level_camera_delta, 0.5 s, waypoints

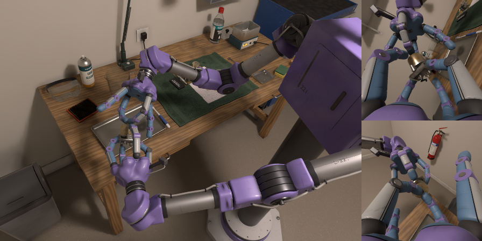R -119 710 598, -25 44 -86, -72 51 47, 3, tips 0 -11 163, 122 0 175, -1 12 163, -118 0 176. L -116 745 550, -27 1 96, 92 31 25, 38, tips 0 27 176, 60 0 179, -6 -30 178, -59 0 178. Camera 993, 8 75 66, 99 -10 0

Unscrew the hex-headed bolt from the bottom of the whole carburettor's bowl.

R503521482501490506497t500523477i506500495m501466464r503500501 L498493507501500501485t500472484i500500500m505551457r500500500
